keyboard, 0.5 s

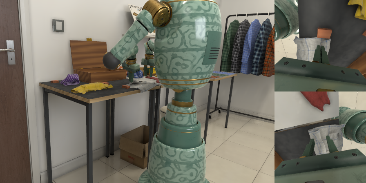R 91 227 1571, 0 100 -2, 76 -1 -65, 40. L -31 244 1417, 3 97 24, -75 -14 65, 2. Base. Camera 1094, 1 22 98, 100 -4 0

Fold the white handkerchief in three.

R> a41 f4 s45 k2 j1 L> a2 r1 s2 i6 e1 l5
